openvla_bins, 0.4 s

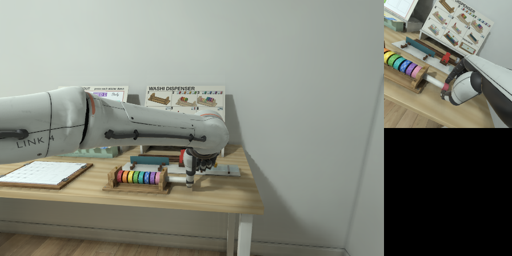R -5 172 707, -13 88 45, 10 -44 89, 13, tips 21 42 177, 22 90 178, 9 62 105, -14 57 94, -30 55 85. Base. Camera 1169, -1 -97 -25

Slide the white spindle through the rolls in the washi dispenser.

127 128 128 128 128 128 0 129 138 125 130 118 125 128 128 122 128 128 123 129 129 123 128 128 128
